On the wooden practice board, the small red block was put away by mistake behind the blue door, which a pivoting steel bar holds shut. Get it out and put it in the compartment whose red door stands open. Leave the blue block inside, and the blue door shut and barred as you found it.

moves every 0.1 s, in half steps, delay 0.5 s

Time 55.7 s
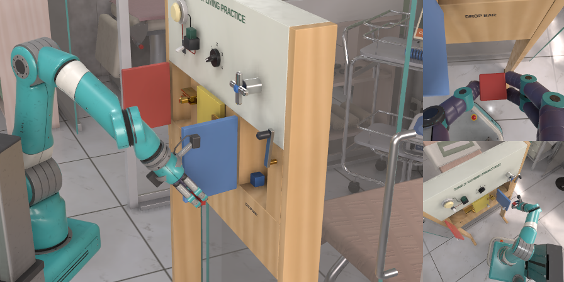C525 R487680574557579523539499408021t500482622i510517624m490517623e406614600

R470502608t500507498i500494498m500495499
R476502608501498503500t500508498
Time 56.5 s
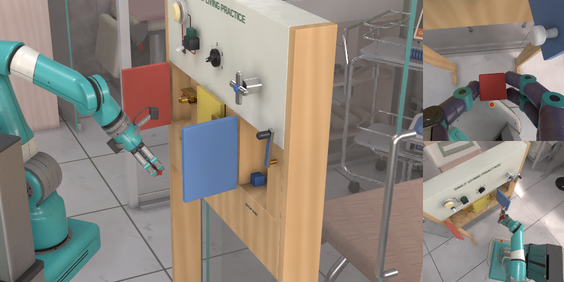C525 R465678609554582518536497407021t500482622i510517623m490517623e372618615

R489504609506492502500t500506498
R490506611504494499500
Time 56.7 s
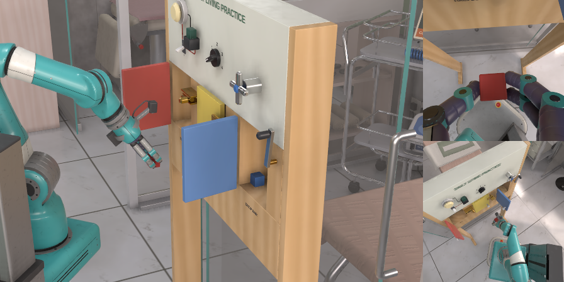C525 R463679623552583521539498408021t500482622i510517623m490517623e370618605

R494506612t500508497i500493498m500494498
R500508613505498498500t500509497
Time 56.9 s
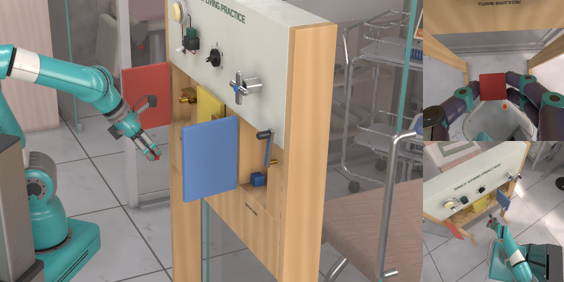C525 R462680631552582522541499409021t500482622i510517623m490517623e371618602

R521512607504500495500
R543512598502502494500t500509497i500492498m500493498
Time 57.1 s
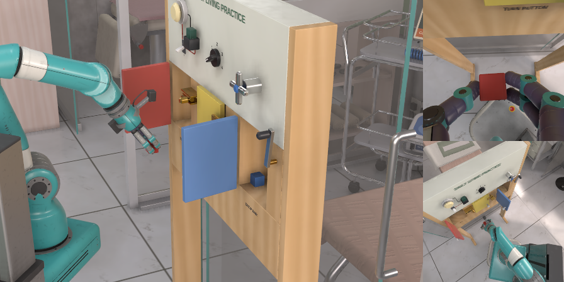C525 R461680641551582525543502410021t500482622i510517623m490517623e376617598

R566514583502504494500
R578512566503504492500
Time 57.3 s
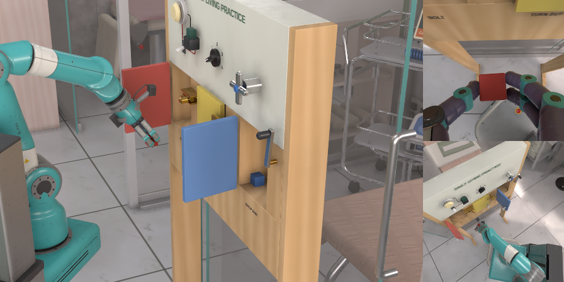C525 R460681655550582527545502410021t500481622i510517623m490517623e387615599

R578508549503504492500
R569504540502502494500
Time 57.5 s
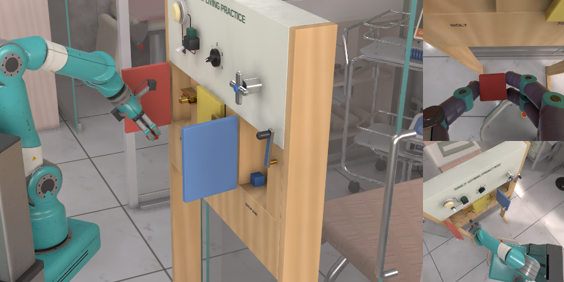C525 R460682667551581528545503411021t500482622i510517623m490517623e394613605

R561502532502502494500
R554502526
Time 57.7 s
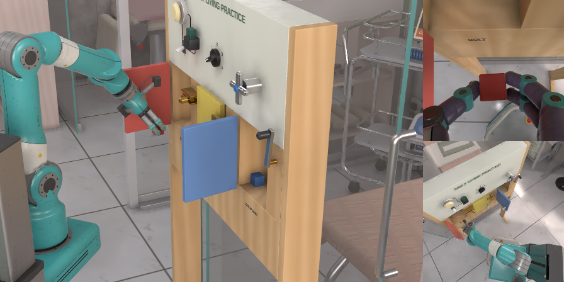C525 R464683674552581527544502410021t500482622i510517623m490517623e398613610

R536506517
R518510509
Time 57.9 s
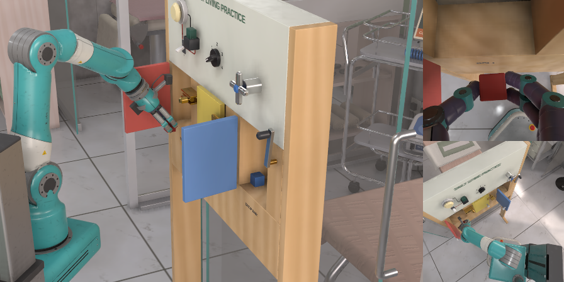C525 R472685681554580526542501409020t500482622i510517623m490517623e404614618

hold
Rt500506498i500495498m500496499
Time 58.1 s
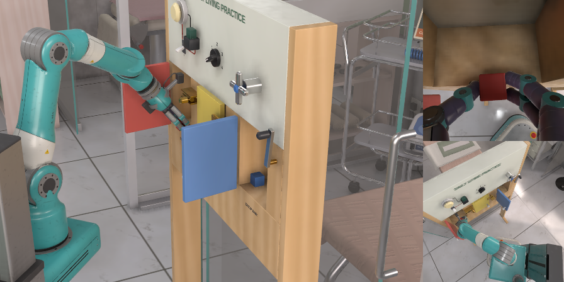C525 R479685685556579526541501409020t500482622i510516623m490517623e409616623

Rt500502500i500498500m500499500
R500498500t500499500i500501500m500501500
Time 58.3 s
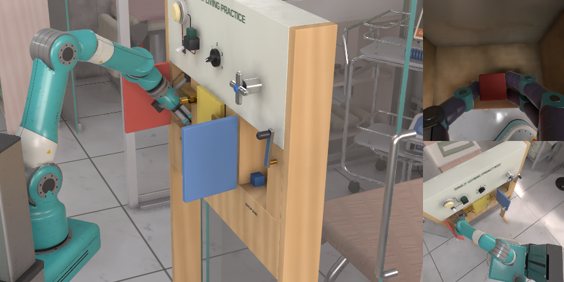C525 R486686688557578526541500409020t500482622i510516623m490517623e414618628

Rt500498500i500502500m500502500
Rt500497500i500503500m500503500
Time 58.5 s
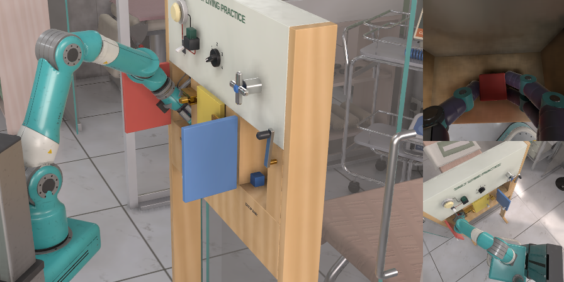C525 R487687689557578526541500409020t500482622i510516623m490517623e414618628

Rt500496500i500504500m500504500
Rt500495500i500506500m500505500
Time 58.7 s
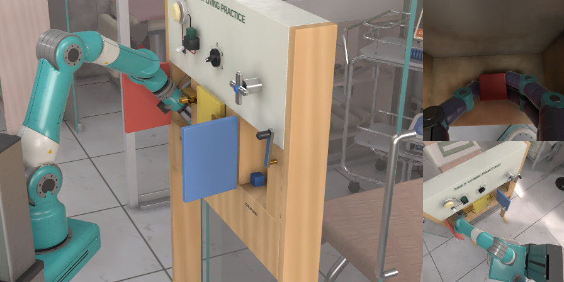C525 R488687689557578526541500409021t500482622i510517623m490517623e414618628

hold
Rm500503500
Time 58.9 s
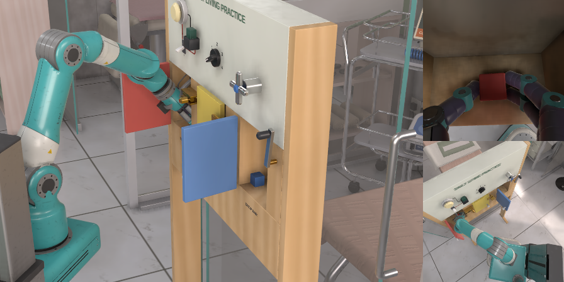C525 R487687689557578526541500409022t500481622i510517624m490518623e414618628

R492500497
R471498487
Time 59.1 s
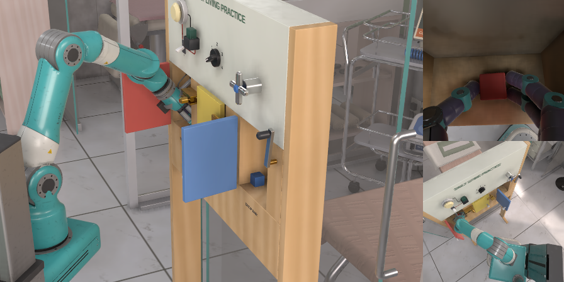C525 R488686689557578526541500409027t500478622i510520624m490520623e414618628

R449494477
R435490468
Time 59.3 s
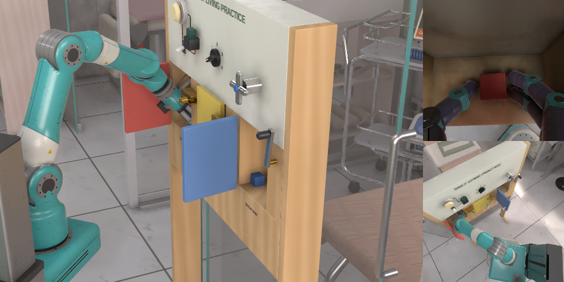C525 R488686689557578526541500409032t500476622i510522624m490522623e414618628

R429488462
R426484452499504502500
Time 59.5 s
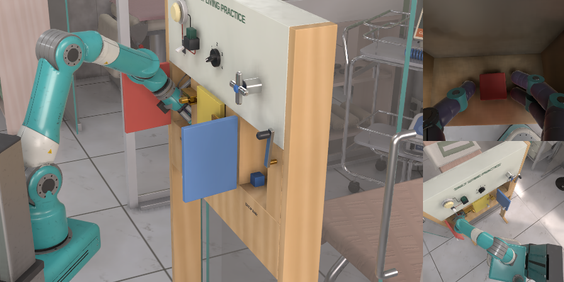C525 R487687689557578526541500409035t500475622i510524624m490524623e414618628

R429476443499506502500t500502500i500499500m500499500
R436470430499508502500t500505499i500496499m500497499
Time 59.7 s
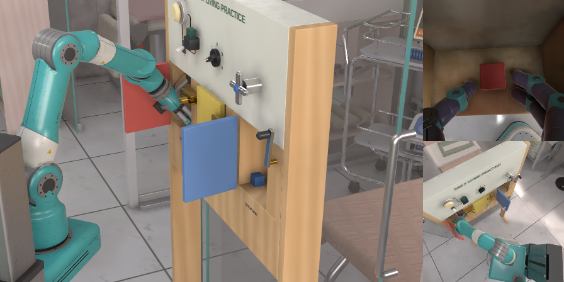C525 R484686687558577526541501409035t500475622i510524624m490524623e413617627

R452470421500510500500t500504500i500496500m500496500
R479472410500510500500t500505499i500495499m500496499
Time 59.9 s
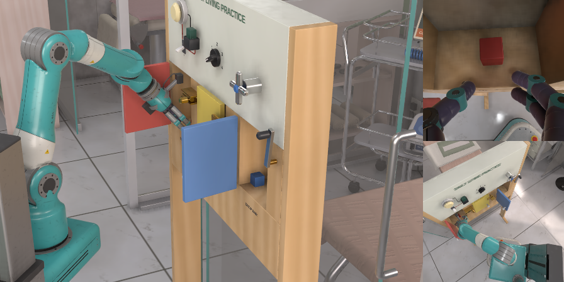C525 R475685682558577526541501409035t500475622i510524624m490524623e405615619

R507476403498510499500t500500501i500499500m500500501
R527480401498512499500m500499500
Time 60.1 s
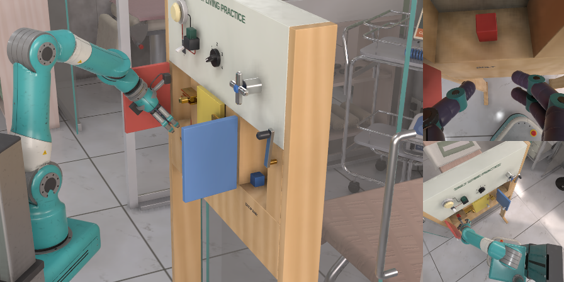C525 R467682677558577525539501408035t500475622i510524624m490524623e399613612

R537482403498512499500t500499500
R539482403498512499500m500499500
